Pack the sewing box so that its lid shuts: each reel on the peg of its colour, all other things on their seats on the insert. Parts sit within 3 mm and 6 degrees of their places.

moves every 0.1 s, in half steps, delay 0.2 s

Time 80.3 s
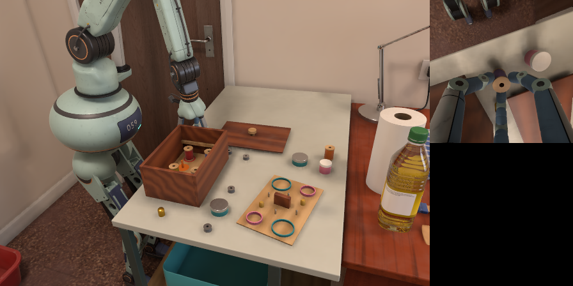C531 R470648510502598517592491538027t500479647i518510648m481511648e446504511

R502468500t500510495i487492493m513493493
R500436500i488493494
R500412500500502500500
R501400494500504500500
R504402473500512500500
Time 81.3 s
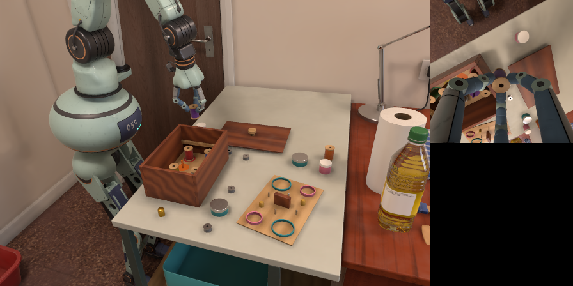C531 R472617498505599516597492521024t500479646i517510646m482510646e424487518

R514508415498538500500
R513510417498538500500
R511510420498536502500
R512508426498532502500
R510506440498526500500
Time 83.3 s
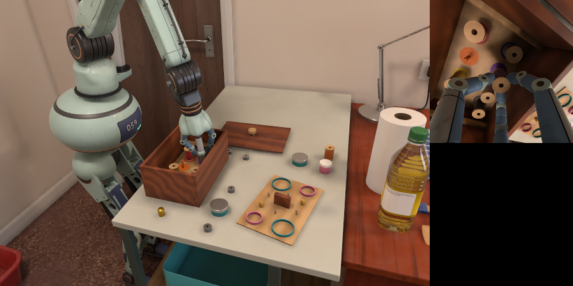C531 R478639464509599508593494464024t500479646i517509646m482510646e438506494

hold
hold
hold
R500510500
R500520500
R500522500
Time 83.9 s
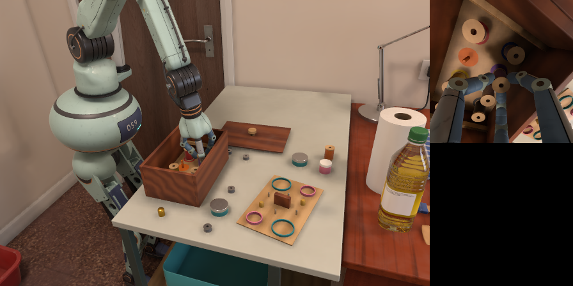C531 R477641464509599508593494464024t500479646i517509646m482510646e439507493

R500518500t500507497i492495496m509495496
R500510500t500502499i497498499m503498499
Rt500499500i501500500m499500500
Rt500497500i502501500m498501500
hold
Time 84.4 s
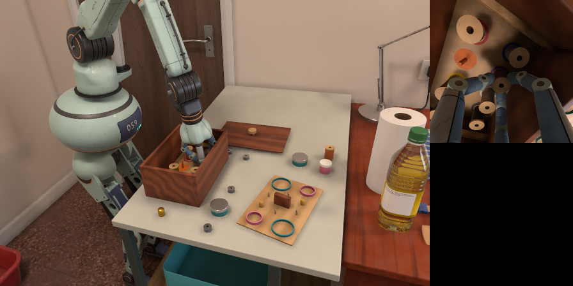C531 R478646464509599508593494464025t500479646i518509646m482510646e441510491

hold
R500494500t500499500i502501500m498501500
R500466500
R502432500t500495500i506504500m495503500
R507408503t500494500i506504500m494504500
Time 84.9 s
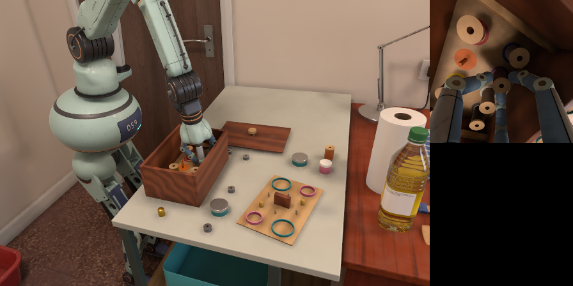C531 R478646464509599508593494464030t500476646i520511646m480511646e441510491

R519402503500502500500m495503500
R551418505498504498500t500497500i503502500
R582444509493504495500
R601476512493506493500
R609502513493508493500
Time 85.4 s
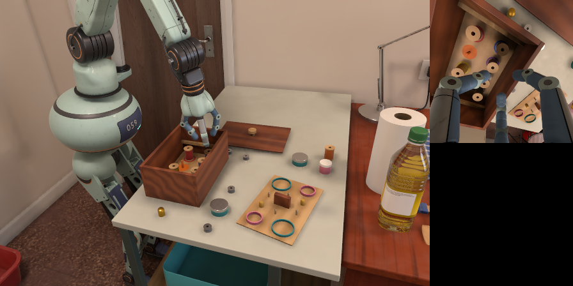C531 R483623464510599507593493463044t500470646i526515646m474515646e434499501

R611518513493508493500
R611524515493506491500
R609528515491506491500
R607528513491506491500
R609528513493508491500
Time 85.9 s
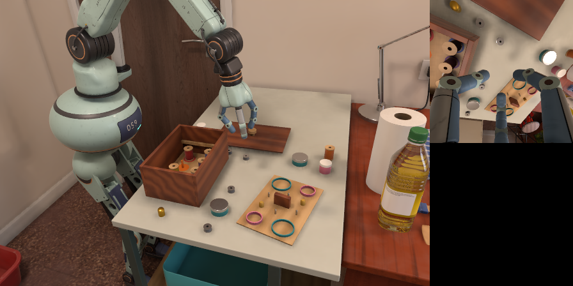C531 R508622467515599500590486458045t500469646i527515647m473515646e445506504

R609528513493508491500
R609530513492506489500
R607530513492506489500
R609530513492506489500
R609528511493506491500
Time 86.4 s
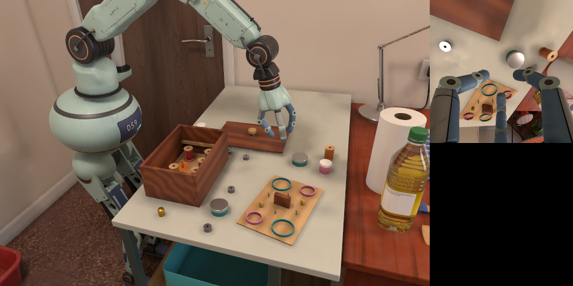C531 R541630471523597490585476454045t500469646i527515647m473515646e461523506

R607528511493506491500
R599526512493506491500
R578522507493504491500
R553516505495504493500
R527508502
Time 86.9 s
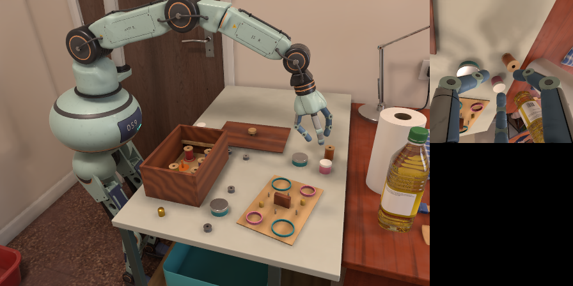C531 R570637474529594483580467450045t500469646i527515647m473515646e474550510

hold
hold
hold
R500520498
R497538496500498500500t500504500i496498500m504498500
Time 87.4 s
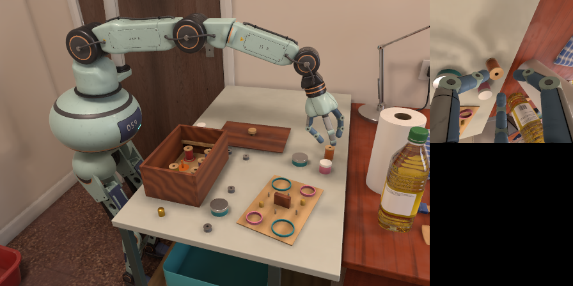C531 R577639474531593480578463450045t500469646i527515647m473515646e476562511

R498544498
R500532500t500504500i496498500m504498500
R500520500t500504500i496498500m504498500
R500508500t500504500i496498500m504498500
Rt500504500i496498500m504498500
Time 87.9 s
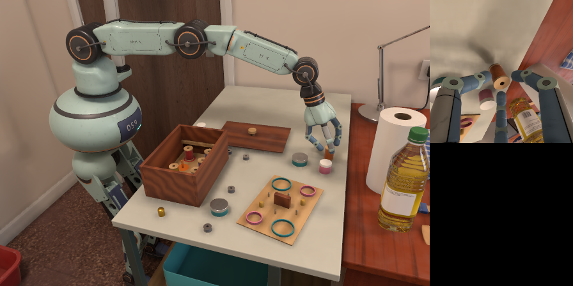C531 R577647474531593480579463450038t500473646i523513647m477513646e477568511

Rt500504500i496498500m504498500
Rt500504500i496498500m504498500
Rt500499500i499499500m501499500
R500496500t500503498i494497497m505497497
R494470499500506500500t500507497i490494495m510494495
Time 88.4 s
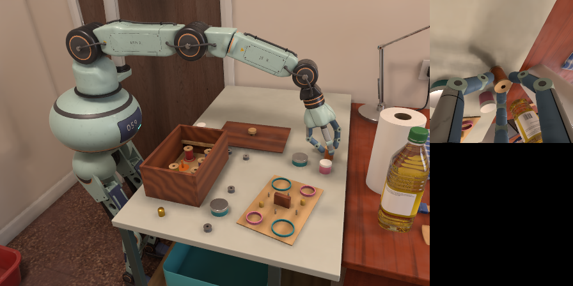C531 R577648474531593480578463450029t500478647i519511647m481511647e477568511

R484442498500514500500t500510496i488493494m512493494
R462426499500528500500
R436430501502546502500
R421442499502558502500
R415460498503562504500
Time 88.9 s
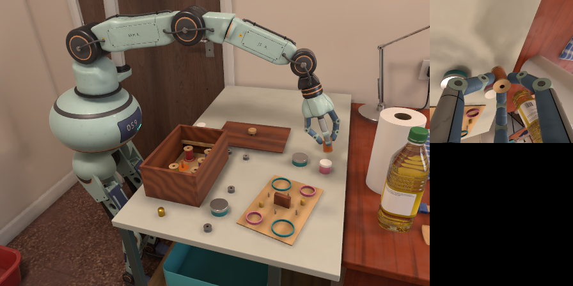C531 R573638474529593477572463442025t500479646i518510646m483510646e475553512

R415476498503562504500
R415482496503564504500
R415484496503564504500
R413482496503566504500
R413484496503564504500
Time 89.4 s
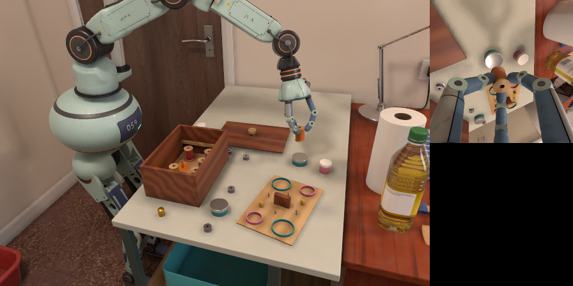C531 R550627473513594467531465412025t500479646i518510646m483510646e468530515

R414484494504564501500
R414484494504564501500
R415484496502564502500
R417484496502564502500
R414484494502564502500
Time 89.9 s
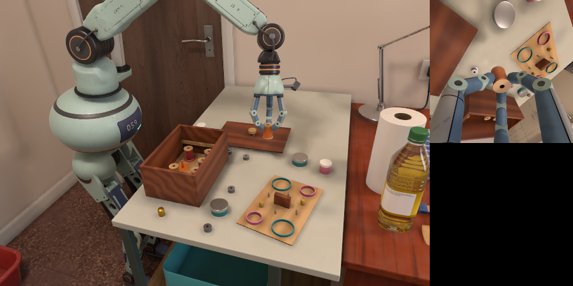C531 R526623472492595468476467409025t500479646i518510646m483510646e461518514

R414484494502564500500
R416484494504562499500
R414482494504564499500
R414482494502564500500
R412482494502564500500
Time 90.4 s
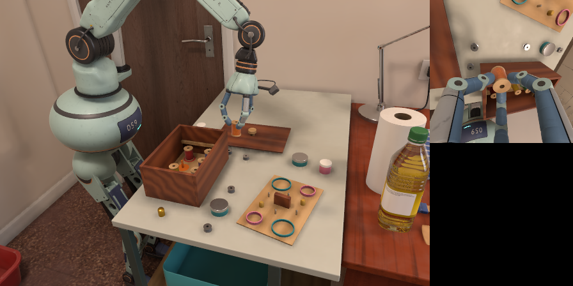C531 R502619471478595480428470437025t500479646i518510646m483510646e452509511

R412484494502562500500
R412486494500562500500
R414490494500562500500
R416500494502560498500
R424510495500554498500
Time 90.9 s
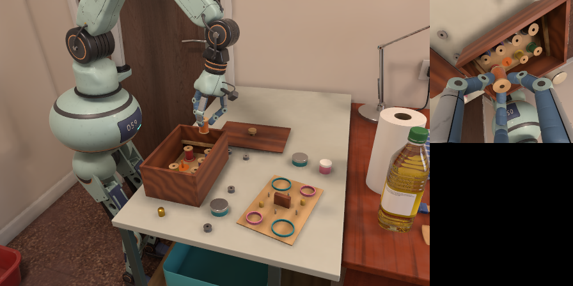C531 R478614470472596496405472488025t500479646i518510646m483510646e440500508

R445522496500540500500
R471530498500522500500
R490522499500508502500
hold
hold
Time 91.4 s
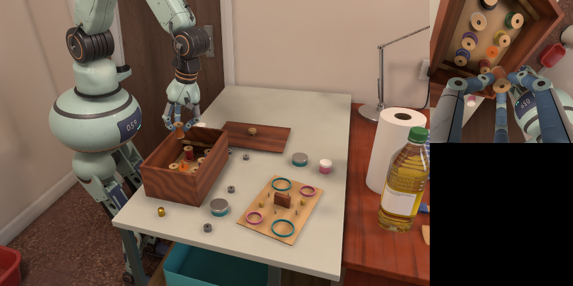C531 R461618470475596508408474528025t500479646i518510646m483510646e432496504

hold
R498516500497506496500
R496534499497510492500
R496556499499508492500
R498572500
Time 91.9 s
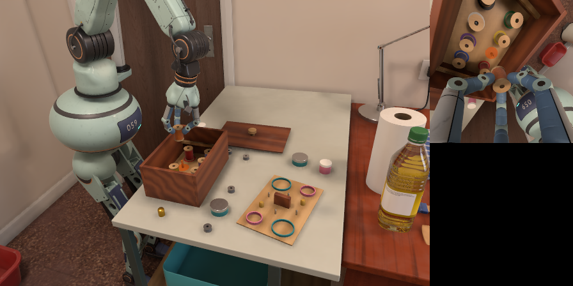C531 R461620470475597508409474531025t500479646i518510646m483510646e433497504

R498572500
R500558500i489495495m510493495
R500542502
R500532502
R498518500
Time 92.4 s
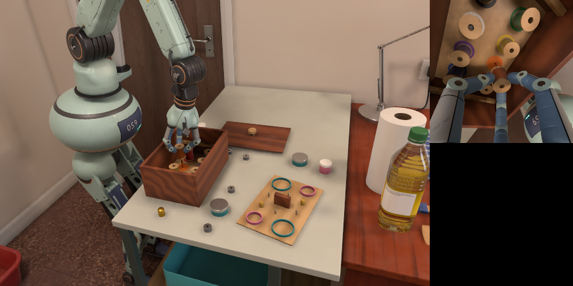C531 R461637469478597509409477534025t500479646i518510646m483510646e439505497

hold
hold
hold
hold
hold
R500510500
